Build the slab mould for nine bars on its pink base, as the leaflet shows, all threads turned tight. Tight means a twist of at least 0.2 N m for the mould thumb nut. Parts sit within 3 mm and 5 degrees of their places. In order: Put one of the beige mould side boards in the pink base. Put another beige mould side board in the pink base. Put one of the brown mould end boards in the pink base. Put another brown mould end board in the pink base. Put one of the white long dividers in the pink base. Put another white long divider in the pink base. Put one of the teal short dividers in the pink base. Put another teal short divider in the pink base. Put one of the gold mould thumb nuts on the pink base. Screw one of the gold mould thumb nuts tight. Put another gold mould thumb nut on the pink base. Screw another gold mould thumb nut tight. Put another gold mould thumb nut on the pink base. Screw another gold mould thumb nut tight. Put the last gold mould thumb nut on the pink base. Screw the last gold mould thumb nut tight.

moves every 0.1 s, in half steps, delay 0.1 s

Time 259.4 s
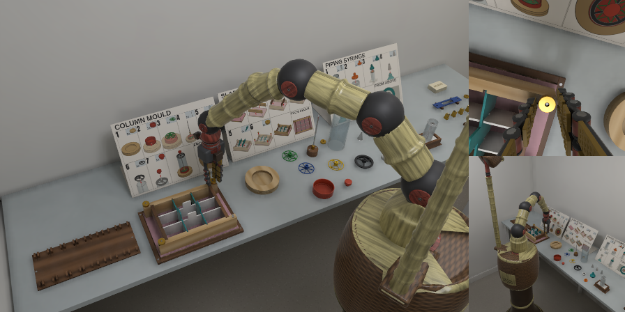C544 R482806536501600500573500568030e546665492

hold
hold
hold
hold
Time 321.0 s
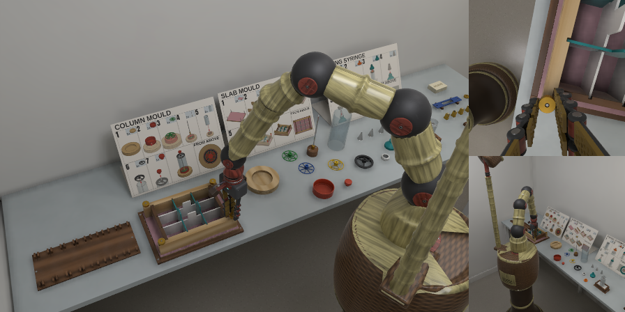C544 R501807495500600500444500583022e551647472

R504496501500620498500
R504496501500580498500
R504496499500534500500
hold
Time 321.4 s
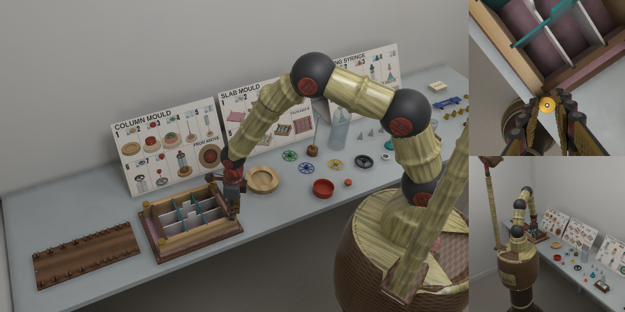C544 R501807495500600500518500598022e551647472

hold
R504496501500500500510
R504496501500500500507
hold
hold
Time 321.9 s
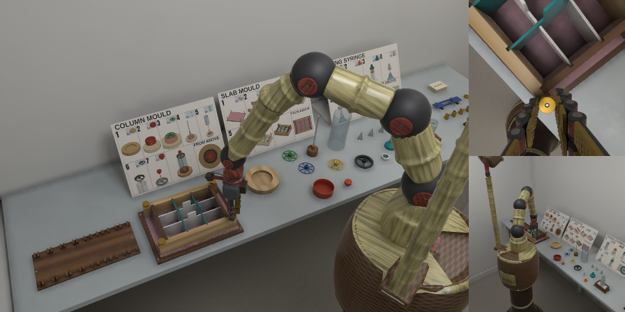C544 R501807495500600500521500598022e551647472

hold
R502496500
R502496500500490500500
R502496500500450500500
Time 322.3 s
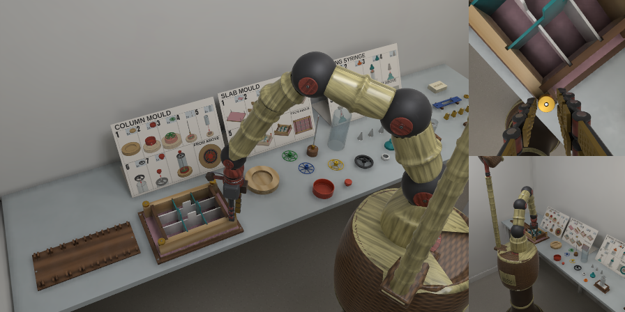C544 R501807495500600500521500598030e551647472

R502496500500404500500
R502496500500378500500
R504496499500372500500
R504496501500372500500
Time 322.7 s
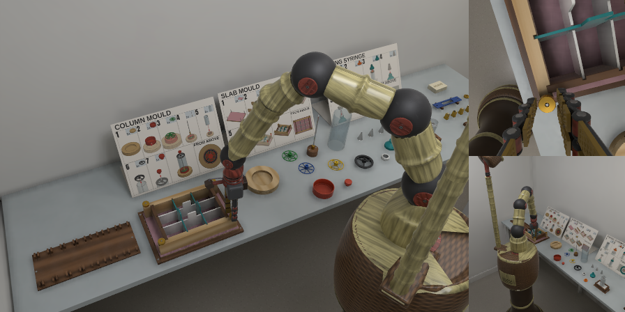C544 R501807495500600500467500594030e551647472

R504496501500372500500
R502496501500372500500
R502496500500370500500
R502498500500370500500
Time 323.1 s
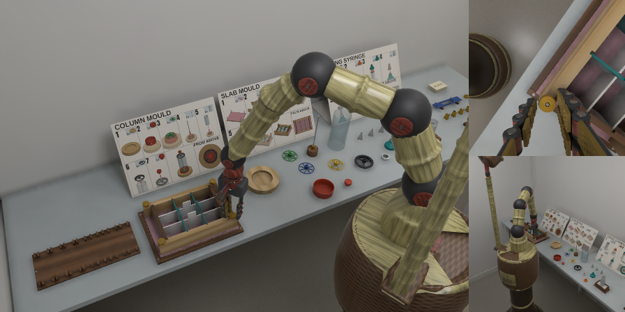C544 R501807495501600500406501534030e551647472

R504498501500372500500
R504496501500372500500
R502496501500372500500
R502496501500372500500
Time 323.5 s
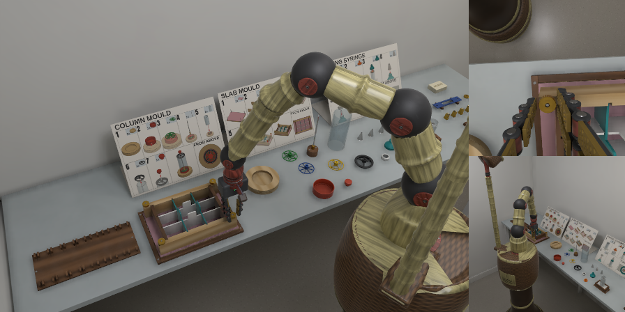C544 R501807495501600500415501448030e551647472

R502498501500372500500
R502496501500370500500
R502496500500370500500
R502496500500372502500
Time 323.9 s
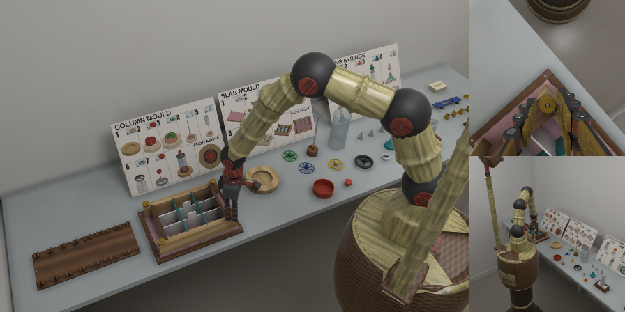C544 R501807495501600500487500401030e551648472

R502496500500380502500
R504496499500422500500
R502496500500466500500
hold
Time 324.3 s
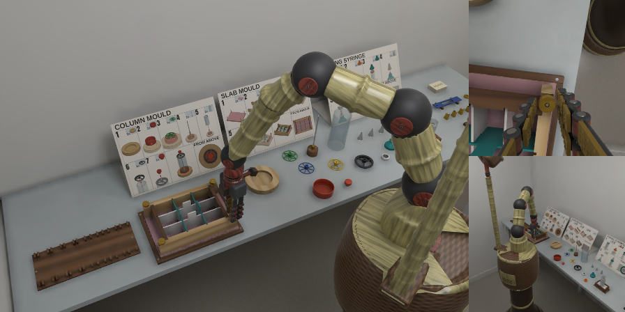C544 R501806495500600500560500420030e551647472

hold
R504496501
hold
hold
